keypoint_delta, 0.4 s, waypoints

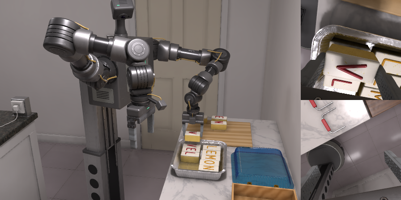R -43 513 1016, 0 100 0, -45 0 -89, 110. L 201 817 1633, 0 100 0, 98 0 -21, 80. Base. Camera 932, -1 35 94, 100 3 0

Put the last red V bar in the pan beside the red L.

R500500500 L467504363496500501505500501
